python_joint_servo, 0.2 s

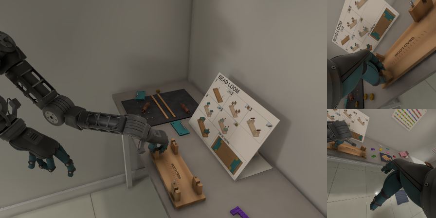R joints 45 42 -39 138 40 -110 60, 432 -154 298, 0 0 -100, 100 0 0, 96, tips 15 -12 123, 24 105 124, 6 106 125, -10 40 66. L joints 37 -6 -14 62 -34 -85 37, 660 216 61, -19 28 -94, -86 -51 2, 12, tips 14 -32 125, 24 -58 125, 7 -59 126, -10 -43 56. Torso joints 409. Base. Camera 826 -644 866, -13 82 -56, 99 16 0
right.servo_j([0.793, 0.737, -0.682, 2.410, 0.704, -1.919, 1.042])
right.gripper.move(0.096)
right.move_thumb(0.015, -0.012, 0.123)
right.move_index(0.024, 0.105, 0.124)
right.move_middle(0.006, 0.106, 0.125)
right.move_ring(-0.010, 0.040, 0.066)
left.servo_j([0.651, -0.100, -0.237, 1.083, -0.588, -1.480, 0.654])
left.gripper.move(0.012)
left.move_thumb(0.014, -0.032, 0.125)
left.move_index(0.024, -0.058, 0.125)
left.move_middle(0.007, -0.059, 0.126)
left.move_ring(-0.010, -0.043, 0.056)
torso.move(0.409)
base.move(0.000, 0.000, 0.000)

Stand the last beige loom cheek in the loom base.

right.servo_j([0.792, 0.739, -0.681, 2.410, 0.705, -1.918, 1.041])
right.move_index(0.023, 0.106, 0.124)
left.servo_j([0.652, -0.104, -0.236, 1.079, -0.594, -1.477, 0.656])
left.gripper.move(0.000)
left.move_thumb(0.015, -0.036, 0.124)
left.move_index(0.023, -0.056, 0.125)
left.move_middle(0.007, -0.057, 0.125)
